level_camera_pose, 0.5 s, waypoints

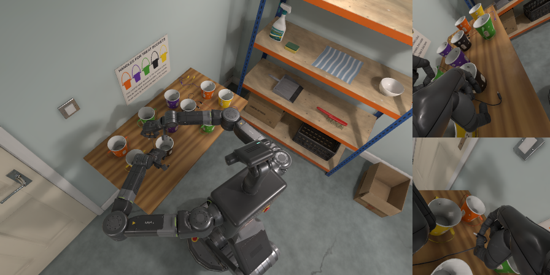R -251 1159 696, -17 98 1, -98 -17 5, 0, tips 18 36 106, 19 54 108, 6 45 63, -11 43 56, -22 42 51. L -171 1212 564, 4 100 -2, -37 0 -93, 11, tips 18 -28 106, 17 -66 108, 6 -44 74, -10 -41 66, -21 -40 59. Base. Camera 2143, 6 85 52, 100 -7 0
R437790424483598501402483505000t500500500i500500500m500500500r500500500l500500500 L457803391504600498463500407011t500500500i500500500m500500500r500500500l500500500 B500500500

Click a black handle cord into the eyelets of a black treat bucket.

Rt501513494i503485488 L459805394505600501521500402011m500500499l500500499
